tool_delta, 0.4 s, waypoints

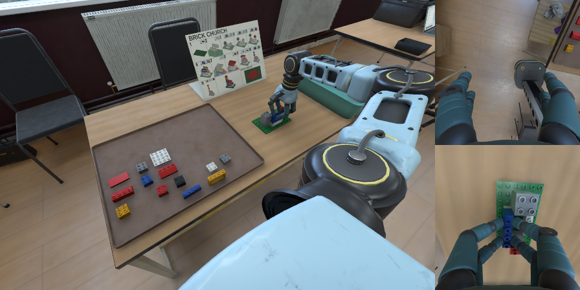R 263 491 589, -1 100 5, -60 -4 80, 9, tips 18 -12 129, 19 13 130, -19 11 131, -19 -14 130. L -483 242 -64, 0 100 0, 72 0 70, 112, tips 19 66 131, 19 -66 131, -19 -66 131, -19 66 131. Head -44 50. Camera 556, 0 77 64, 100 0 0

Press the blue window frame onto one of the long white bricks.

R500500501501500500513t500492501i500507500m500511500r500492500 L501502499500500500500
